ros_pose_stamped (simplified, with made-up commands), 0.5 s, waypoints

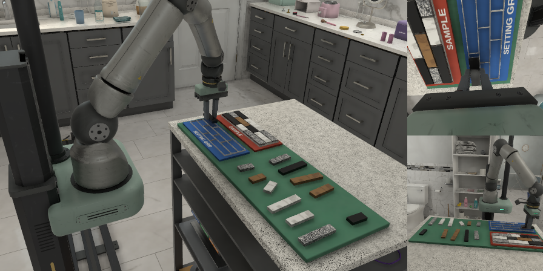R 479 222 56, 0 0 -100, -100 -4 0, 22. Base. Camera -64 -863 643, 38 79 -49, 91 -42 2
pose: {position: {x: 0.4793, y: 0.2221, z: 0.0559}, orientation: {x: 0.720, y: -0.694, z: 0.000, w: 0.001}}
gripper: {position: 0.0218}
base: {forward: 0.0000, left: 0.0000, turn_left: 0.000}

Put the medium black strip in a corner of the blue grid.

pose: {position: {x: 0.4792, y: 0.2198, z: 0.0410}, orientation: {x: 0.720, y: -0.694, z: 0.000, w: 0.002}}
gripper: {position: 0.0002}
base: {forward: 0.0000, left: 0.0001, turn_left: 0.000}
